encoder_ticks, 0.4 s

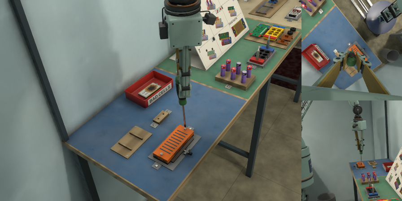R joints 2 31 129 0 21 136, 610 -22 202, 0 0 -100, -67 75 0, 31. Torso joints 220. Base. Camera 186 601 771, 52 -58 -63, -78 -61 -8
2073,2397,3511,2052,2281,3591,31,220,0,0,2048

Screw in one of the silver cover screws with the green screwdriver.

2068,2397,3511,2044,2282,3178,0,220,0,0,2048
